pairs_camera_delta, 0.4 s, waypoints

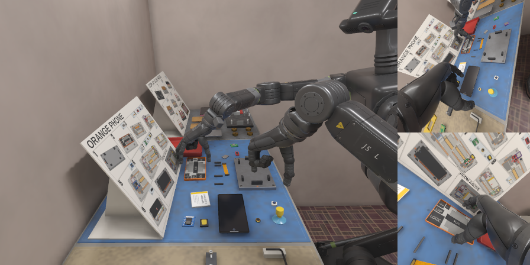R -14 97 924, 5 93 37, -100 4 4, 86, tips 15 -3 125, 24 97 126, 7 97 126, -10 40 66, -21 39 60. L 167 97 597, 5 93 37, 67 24 -70, 49, tips 15 -3 124, 15 -90 125, 6 -44 74, -10 -40 66, -21 -39 60. Base. Camera 470, -5 -93 -37

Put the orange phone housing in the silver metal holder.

R: position x=+1 y=+30 z=+11 rotation rx=+0.0 ry=-0.2 rz=-0.2 grip=+1 thumb thumb_x=+0 thumb_y=+0 thumb_z=+0 index index_x=+0 index_y=+0 index_z=+0 middle middle_x=+0 middle_y=+0 middle_z=+0 ring ring_x=+0 ring_y=+0 ring_z=+0 little little_x=+0 little_y=+0 little_z=+0 | L: position x=+0 y=+0 z=+0 grip=+1 thumb thumb_x=+0 thumb_y=+0 thumb_z=+0 index index_x=+0 index_y=+0 index_z=+0 middle middle_x=+0 middle_y=+0 middle_z=+0 ring ring_x=+0 ring_y=+0 ring_z=+0 little little_x=+0 little_y=+0 little_z=+0 | base forward=+0 left=+0 turn_left=+0.0
